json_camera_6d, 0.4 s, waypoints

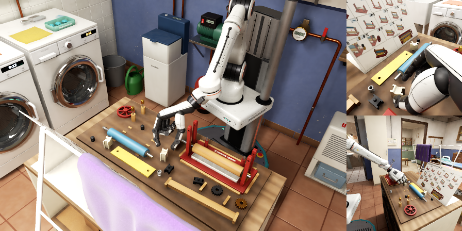R -30 115 1158, -17 98 10, -96 -19 19, 23, tips 21 35 177, 21 98 178, 9 61 105, -14 57 94, -31 56 85. Base. Camera 909, 2 -77 -64
{"arm": {"position": [-0.030, 0.115, 1.158], "rotation": [-0.209, 0.061, -0.976, -0.963, -0.189, 0.194], "gripper": 0.023, "thumb": [0.021, 0.035, 0.177], "index": [0.021, 0.098, 0.178], "middle": [0.009, 0.061, 0.105], "ring": [-0.014, 0.057, 0.094], "little": [-0.031, 0.056, 0.085]}, "base": [0.000, 0.000, 0.000]}

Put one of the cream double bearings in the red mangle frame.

{"arm": {"position": [-0.034, 0.133, 1.170], "rotation": [-0.208, 0.060, -0.976, -0.962, -0.191, 0.193], "gripper": 0.014, "thumb": [0.021, 0.043, 0.175], "index": [0.022, 0.089, 0.176], "middle": [0.009, 0.062, 0.103], "ring": [-0.014, 0.058, 0.092], "little": [-0.030, 0.056, 0.083]}, "base": [0.000, 0.000, 0.000]}
